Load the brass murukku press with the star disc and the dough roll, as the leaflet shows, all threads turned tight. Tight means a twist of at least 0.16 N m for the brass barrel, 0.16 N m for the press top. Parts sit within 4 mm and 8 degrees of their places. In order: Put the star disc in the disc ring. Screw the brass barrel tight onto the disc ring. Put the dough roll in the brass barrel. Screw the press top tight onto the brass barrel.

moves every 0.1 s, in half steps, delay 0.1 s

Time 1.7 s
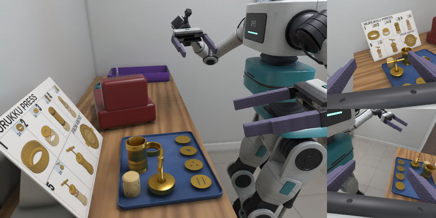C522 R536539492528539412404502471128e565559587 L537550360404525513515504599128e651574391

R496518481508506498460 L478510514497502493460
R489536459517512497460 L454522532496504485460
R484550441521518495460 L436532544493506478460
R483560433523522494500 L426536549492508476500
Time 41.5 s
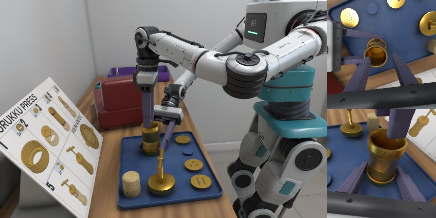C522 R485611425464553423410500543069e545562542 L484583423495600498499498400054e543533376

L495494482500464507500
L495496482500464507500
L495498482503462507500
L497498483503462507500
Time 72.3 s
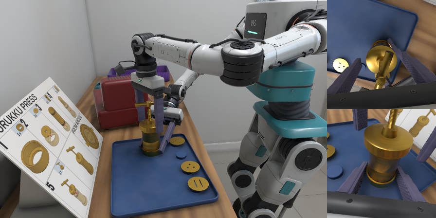C522 R485611425463552423410500543069e545562542 L486588428501600501427501568101e541528378

L502498501498390499500e500498500
L502500501498392499500
L500498500497392501500
L500500500498392499500
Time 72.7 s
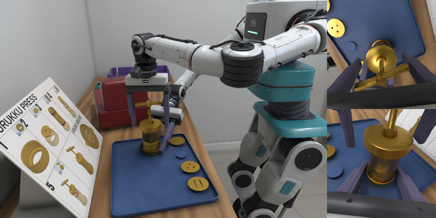C522 R485611425463552423410500543069e545562542 L486588427501600500400501492101e541528378

L502500501500392500500
L502500501498392499500
L500498500498392499500
L502498501498392499500e499500502
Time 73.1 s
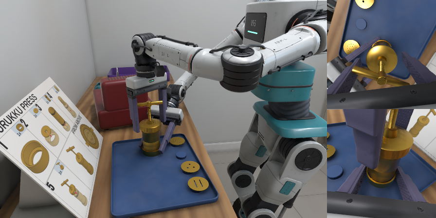C522 R485611425463552423410500543069e545562542 L486589428501600501438502422101e541531378

L500498500500392500500
L500498500499390502500
L503500499498390499500
L502500501498392499500
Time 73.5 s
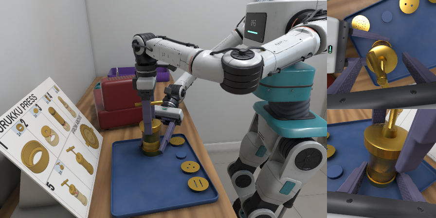C522 R485611425463552423410500543069e545562542 L486588428501600501516501401101e542532379

L500500500498392499500
L500498500500394500500e500502500
L502500501500428500500
L503500499500472500500
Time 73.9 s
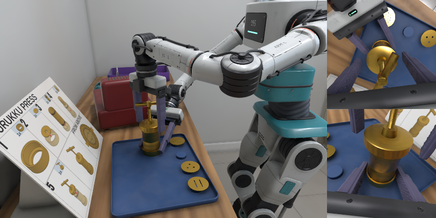C522 R485611425463552423410500543069e545562542 L486589428501600501578500437101e542533379

hold
L500498500500502500469
hold
L502498501500500500500
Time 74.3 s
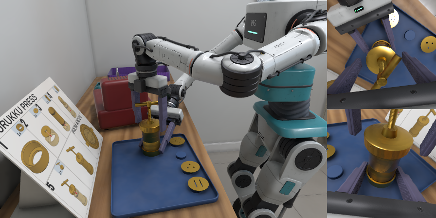C522 R485611425463552423410500543069e545562542 L486588427501600501578500437101e542533379

hold
hold
L500500500
hold
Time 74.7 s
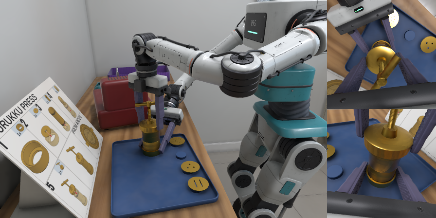C522 R485611425463552423410500543069e545562542 L486588428501600501578500437073e542533379

hold
L500500500500546500494
L500500500502592501500
L500500500502608501500
L500500500502608501500
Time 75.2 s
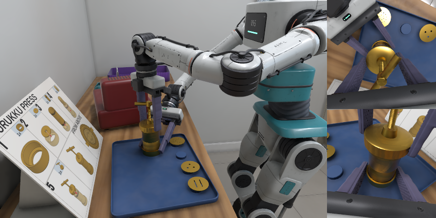C522 R485611425463553423410501543069e545562542 L486588427501600501543500410074e542532379

L499500502502608501500
L501500503502608501500e501488496
L501500503502608501500
L501500503502610501500
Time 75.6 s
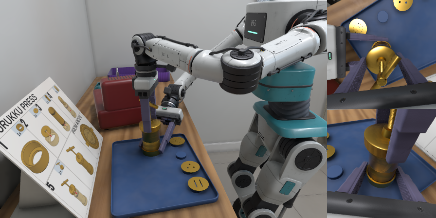C522 R485611425464552423410501543069e545562542 L486588427501600500454501411074e541530378

L501500503502610501500
L501500503503608499500
L502500501503608499500
L502500501502608501500e501490496
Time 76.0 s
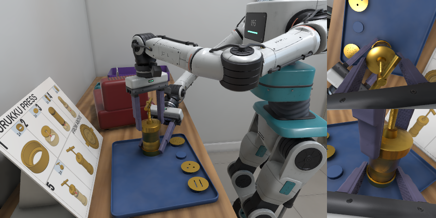C522 R485611425464552423410501543069e545562542 L486588427501600500407501463074e541529378

L503500502502608501500
L501500503501610498500
L501500503501610498500
L502500501503608499500
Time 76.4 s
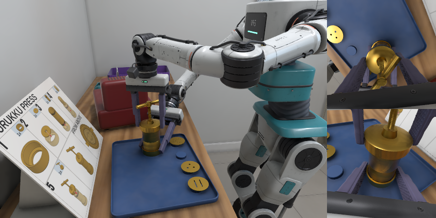C522 R485611425464552423410501543069e545562542 L486589427501600500410501544074e541528378

L503500502502608501500e499490497
L502500501500608500500
L502500501500610500500
L502500501500610500500
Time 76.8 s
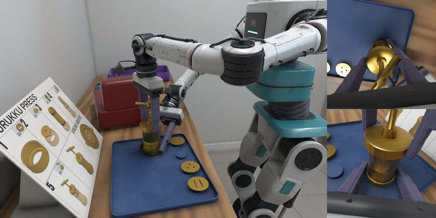C522 R485611425464552423410501543069e545562542 L486589427501600500471500596074e541526377

L502500501502608501500
L502500501500600500527e497488501
L502498501500562500500
L502498501500522500500
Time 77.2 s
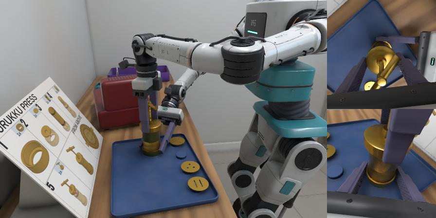C522 R485611425463552423410500543069e545562542 L486589428501600500545500589074e541525377

hold
hold
hold
L501500498500492500500
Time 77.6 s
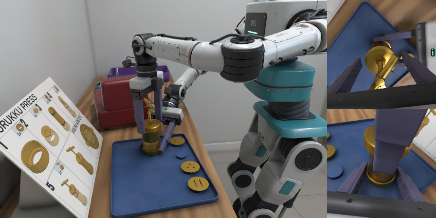C522 R485611425464553423410500543069e545562542 L486589428501600500548499588101e541525377

L501500498500454500500
L500498500500414500500
L500498500498396499500
L500500500498394499500
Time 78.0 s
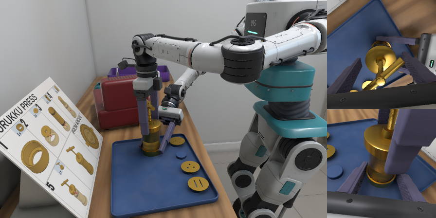C522 R485611425463552423410500543069e545562542 L486589428501600501507499600101e541526377

L502500501498392499500
L502500501498392499500e499500502
L500498500497394501500
L500498500497394501500
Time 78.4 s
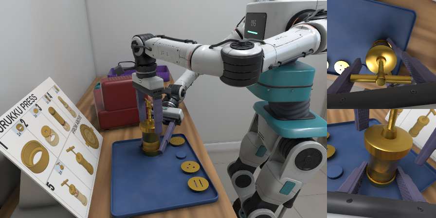C522 R485611425463552423410500543069e545562542 L486589428502600501432501573101e541527378

L502500501498392499500
L502498501500392500500
L502498501500392500500
L503500499498392499500e500502500
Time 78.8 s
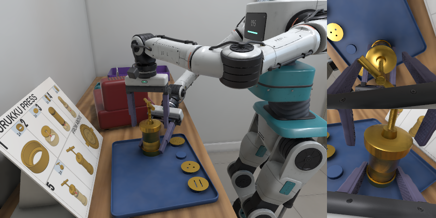C522 R485611425463552423410500543069e545562542 L486589428501600501400501500101e541529378

L500500500498394499500
L500498500498394499500
L502498501498392499500
L502500501498392499500
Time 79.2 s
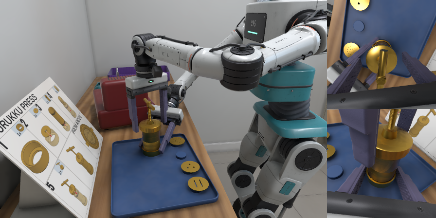C522 R485611425463552423410500543069e545562542 L486589427501600501431502428101e541530378

L502500501498394499500
L500498500500392500500e500502500
L500500500500392500500
L501500498498392499500
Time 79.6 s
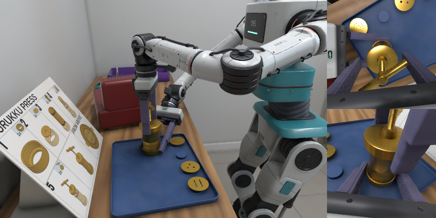C522 R485611425463552423410500543069e545562542 L486589428501600501506501400101e542532378

L502500501498394499500
L502498501497394501500
L502498501497392501500e501506503
L502500501500392500500
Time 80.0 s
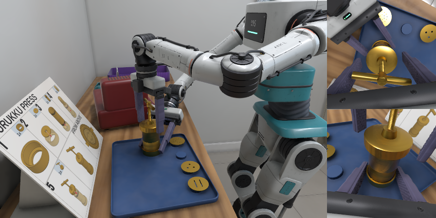C522 R485611425463552423410500543069e545562542 L486589428501600500576500436101e542534379

L500500500500392500500
L500498500500400500500
L502498501500438500500
hold
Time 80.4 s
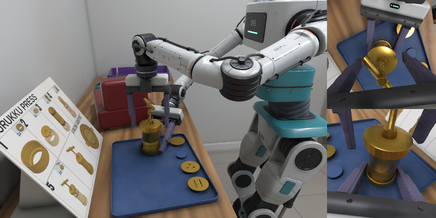C522 R485611425463552423410500543069e545562542 L486589428501600501600499505101e542537380

L500498500500498500500
L500498500500500500469
hold
hold
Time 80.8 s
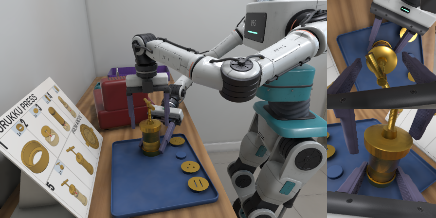C522 R485611425463552423410500543069e545562542 L486589428501600501600499509099e542537380

hold
hold
hold
L500500500500508500494
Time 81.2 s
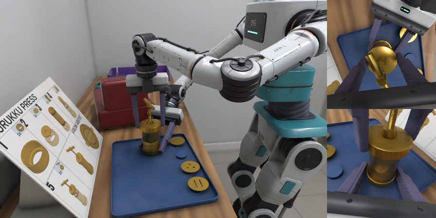C522 R485611425463552423410500543069e545562542 L486589428501600501600499509074e542537380

L500500500500544500500
L500500500500584500500e499486494
L502500501502602501500
L500500500502604501500
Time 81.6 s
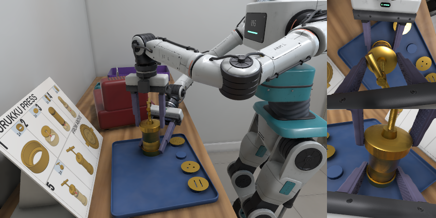C522 R485611425464553423410500543069e545562542 L486589428501600501586500449074e542534379

L500500500502606501500
L500500500502606501500
L500500500502604501500e498484496
L500500500502604501500
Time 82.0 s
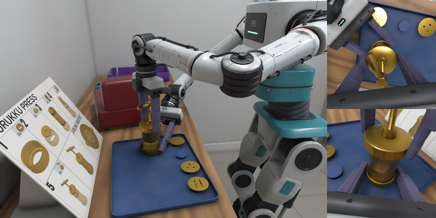C522 R485611425464553423410501543069e545562542 L486589427501600501524500403074e542532379

L500500500502604501500
L501500503502604501500
L501500503502606501500
L501500503502606501500
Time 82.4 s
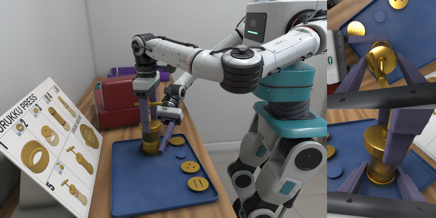C522 R485611425464552423410501543069e545562542 L486589427501600500456501410074e541531378

L501500503502604501500e499488497
L501500503502604501500
L501500503503606499500
L501500503503606499500
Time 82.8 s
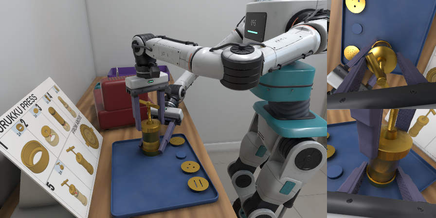C522 R485611425463552423410501543069e545562542 L486589427501600500405501469074e541529378

L502500501502606501500
L502500501502606501500
L502500501501604498500e497488501
R501494498500498500500 L502500501501598498500
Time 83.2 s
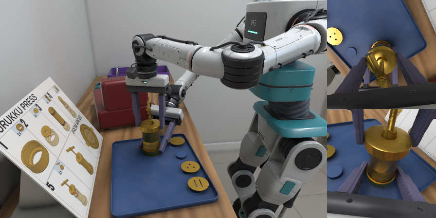C522 R485611425463552423410501544069e545562542 L486589427501600500411501546074e541527378

L503500502500564500500
hold
hold
R506494502
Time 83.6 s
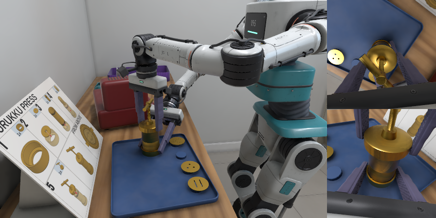C522 R484611425462552424411500545069e546563541 L486589428501600500425500567073e541527377

R506494502500494500510 L503498499501506498528
hold
hold
hold
hold
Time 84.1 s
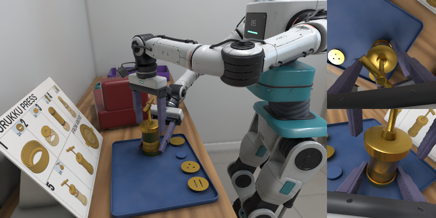C522 R485609425463552423410500543079e545562542 L486589428501600501427500568101e541527377

hold
hold
hold
hold
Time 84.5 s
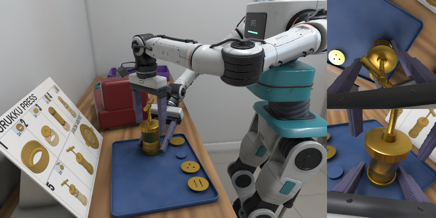C522 R485610425464552423410500543079e544562542 L486589428501600501427501568101e541527377

R500502500
hold
L499500502
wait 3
R510486524505500496500 L498466499
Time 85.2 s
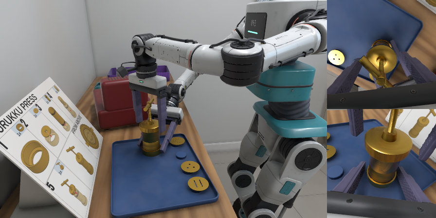C522 R485610425464552423410500543079e544562542 L486589428501600501427500568101e541527378

R524472550512500493500 L499432497499498502500
R532460570517500492500 L510418490504488508500
R538454579521500490500 L520426475510478514500
R539450582524500490500 L524438465512472518500
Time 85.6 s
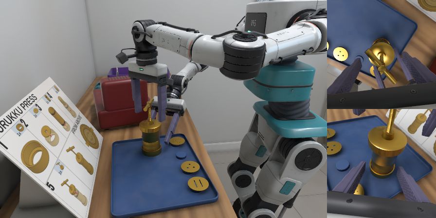C522 R490604437466561429410500543079e544558555 L487575426497600503423496564101e544522372

R539452582522498489500 L522450467512470518500
R534460574520498489500e490450551 L522460467515470517500
R527468560517500492500 L522468467516470516500
R516482533511500495500 L524476465517470514500
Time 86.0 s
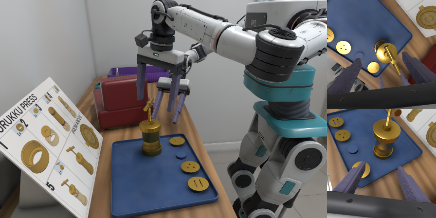C522 R498594453471574439410500543079e542548566 L492564418481598511413478544101e557521358

R508494510 L522482467519470515500
L522486467520472513500
L524488465520472513500
L522490467523472513500
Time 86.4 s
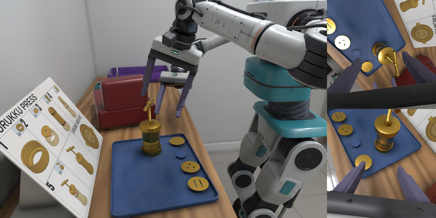C522 R500592456472576441410500543079e542547567 L497561411467592519409463519101e574520348

L524492468523474513500
L523494470521476512500
L518496474518480510500
L510498485511490505500
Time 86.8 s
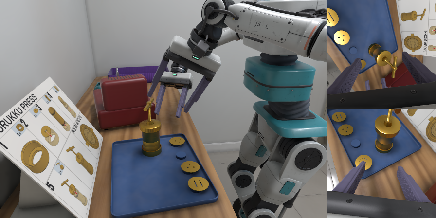C522 R500592456472576441410501543079e542547567 L502559404454585525412453494101e593517341

hold
L499500502501500498500
hold
R500500500 L500500500500500500500
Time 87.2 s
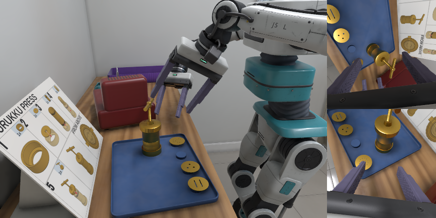C522 R500592456472576441410500543079e542547567 L503559403452583527412453490101e595517341

hold
hold
hold
hold
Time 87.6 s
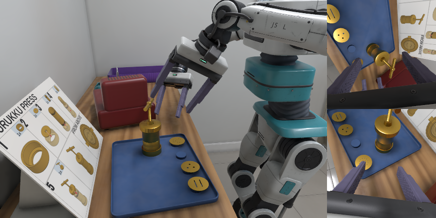C522 R500592456472576441410500543079e542547567 L503559403452583527413453490101e595517341

hold
hold
hold
hold
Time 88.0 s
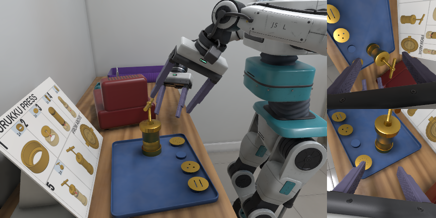C522 R500592456472576441410500543079e542547567 L503559403452583527412453490101e595517341

hold
hold
hold
hold
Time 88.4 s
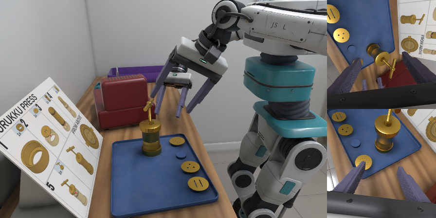C522 R500592456472576441410500543079e542547567 L503559403452583527412453490101e595517341

done
